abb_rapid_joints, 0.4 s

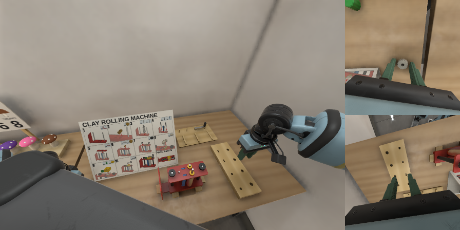R joints 101 40 -91 105 -94 87 -146, 464 -179 181, 1 1 -100, -51 86 1, 28. L joints 95 107 -125 124 -116 52 -140, 177 504 15, -1 0 -100, -26 97 0, 37. Torso joints 485. Base. Camera 136 26 616, 72 24 -65, 31 -95 0
T_ROB_R: MoveAbsJ [101.1,40.3,-91.0,104.7,-94.1,86.6,-146.1], vmax, fine, tool0;
T_ROB_R: g_MoveTo 28.4;
T_ROB_L: MoveAbsJ [94.7,106.9,-124.7,123.7,-116.0,52.5,-140.2], vmax, fine, tool0;
T_ROB_L: g_MoveTo 36.6;
Set_torso [484.7];
Set_base [0.0,0.0,0.0];

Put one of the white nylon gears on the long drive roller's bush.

T_ROB_L: MoveAbsJ [94.7,107.2,-124.5,123.9,-115.9,52.7,-140.3], vmax, fine, tool0;
T_ROB_L: g_MoveTo 13.3;
